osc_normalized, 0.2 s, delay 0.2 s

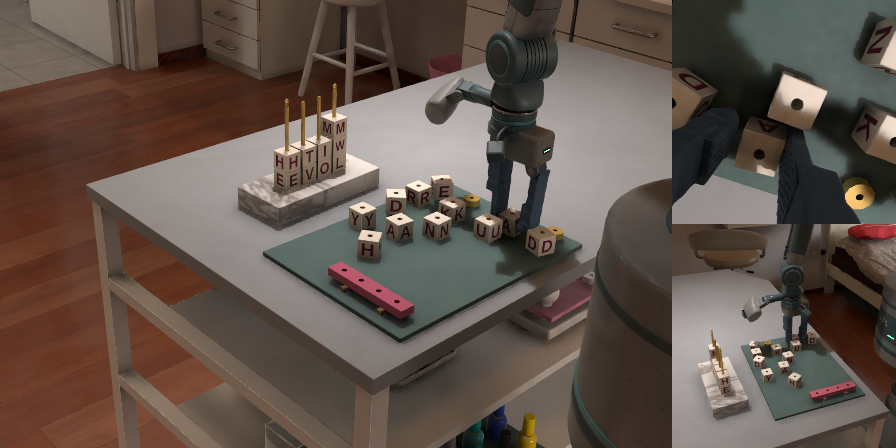R 466 -127 31, 1 0 -100, 99 17 1, 36. Base. Camera -387 827 679, 70 -53 -47, -59 -81 2

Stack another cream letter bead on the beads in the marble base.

[-0.004, -0.002, 0.001, 0.004, -0.002, 0.000, 0.44, 0.000, 0.000, 0.000]
